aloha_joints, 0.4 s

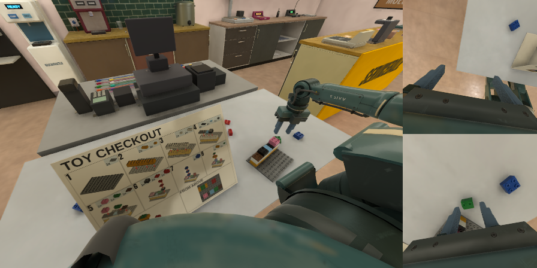R joints 102 95 -114 89 -91 77 -156, 333 -589 62, 0 0 -100, -49 -87 0, 45. L joints 106 99 -79 131 105 -111 34, 261 400 247, 0 0 -100, 0 -100 0, 110. Torso joints 352. Base. Head -29 45. Camera 101 -39 503, 62 -34 -70, -48 -88 0
[1.842, 1.734, -1.386, 2.279, 1.839, -1.939, 0.590, 1.00, 1.772, 1.656, -1.998, 1.550, -1.585, 1.342, -2.729, 0.41, 0.352, 0.000, 0.000, 0.000, -0.499, 0.780]

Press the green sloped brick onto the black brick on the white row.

[1.841, 1.734, -1.386, 2.279, 1.839, -1.939, 0.591, 1.00, 1.721, 1.649, -2.038, 1.579, -1.588, 1.252, -2.682, 0.41, 0.352, 0.000, 0.000, 0.000, -0.497, 0.779]
